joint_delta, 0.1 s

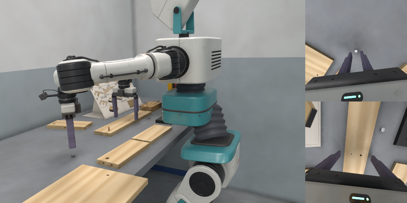R joints 70 32 -76 98 -106 96 -27, 461 -130 40, -1 0 -100, -100 0 1, 124. L joints 86 68 -93 111 -94 84 -92, 414 334 59, -1 0 -100, 70 -71 -1, 32. Torso joints 318. Base. Camera -290 1016 420, 44 -87 -21, -89 -45 -3

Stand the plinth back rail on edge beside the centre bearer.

R482500489492482477494500 B500500500
